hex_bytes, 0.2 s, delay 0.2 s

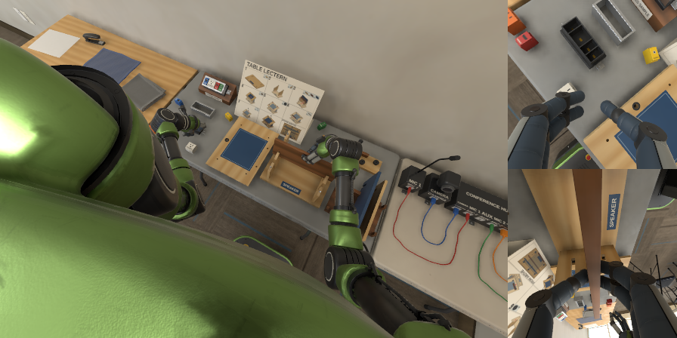R 224 806 424, -43 89 13, -46 -9 -88, 5, tips 0 -11 144, 12 11 146, -12 12 146. L -277 861 585, -6 93 35, 95 -5 29, 21, tips 0 20 145, 12 -18 147, -12 -18 147. Base. Camera 1765, 0 91 41, 100 0 0

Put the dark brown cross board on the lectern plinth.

81E809844800800800FFF800800800800800800800800800800800800800800800D53800800800800800800800800800800800800
